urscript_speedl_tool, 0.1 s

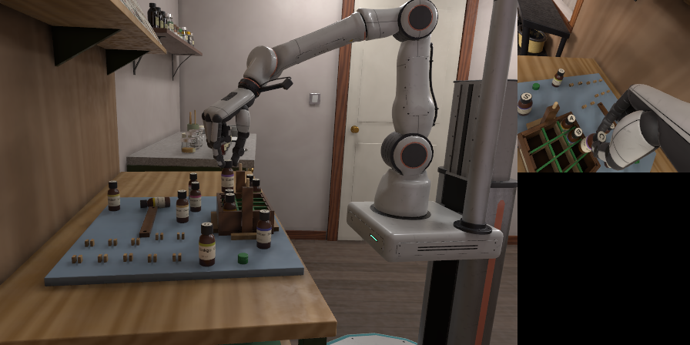R -80 175 979, -1 100 0, -79 -1 -61, 8, tips 21 44 176, 23 84 178, 10 64 89, -14 61 80, -31 60 72. Base. Camera 365, 1 21 98, 100 -2 0

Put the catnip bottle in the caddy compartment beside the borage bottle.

speedl(in_tool([-0.004, 0.000, 0.009, 0.00, 0.00, 0.00]), a=5)
rq_move(255)
set_thumb([0.000, 0.000, 0.000])
set_index([0.000, 0.000, 0.000])
set_middle([0.000, 0.000, 0.000])
set_ring([0.000, 0.000, 0.000])
set_little([0.000, 0.000, 0.000])
set_base([0.000, 0.000, 0.00])
